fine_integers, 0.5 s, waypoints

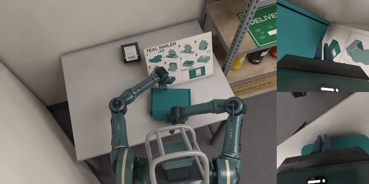R 382 -4 835, 9 1 -100, -3 100 1, 9. L 595 78 890, 14 -1 -99, 97 19 14, 7. Base. Camera -157 45 2324, 44 11 -89, 9 -99 -8
38152,-381,83534,-397,30484,157,894,59516,7838,89008,19254,23272,1202,731,0,0,0

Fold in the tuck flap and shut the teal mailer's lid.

42090,-322,89057,-349,30422,204,949,59412,8009,87946,19272,23347,1197,915,-1,-1,1
